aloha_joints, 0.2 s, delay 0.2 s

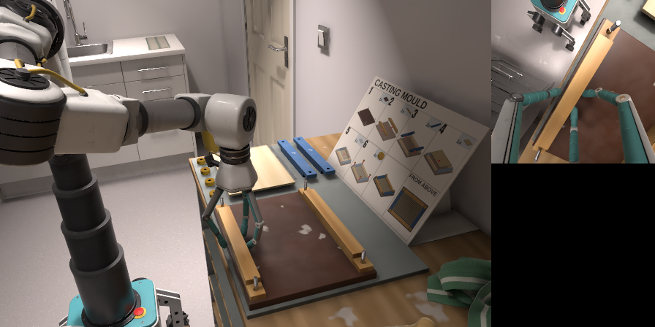R joints 54 84 -78 129 72 -74 47, 381 -405 898, -1 1 -100, 100 -1 -1, 43, tips 0 -35 200, 23 13 199, -18 13 200. Torso joints 448. Base. Camera 236 -1099 1459, 21 86 -47, 96 -27 -6
[0.950, 1.473, -1.370, 2.246, 1.264, -1.286, 0.819, 0.25, 0.000, -0.035, 0.200, 0.023, 0.013, 0.199, -0.018, 0.013, 0.200, 0.448, 0.000, 0.000, 0.000]

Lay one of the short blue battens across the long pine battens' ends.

[0.962, 1.475, -1.358, 2.256, 1.280, -1.306, 0.821, 0.30, 0.000, -0.032, 0.200, 0.027, 0.016, 0.199, -0.028, 0.017, 0.199, 0.448, 0.000, 0.000, 0.000]
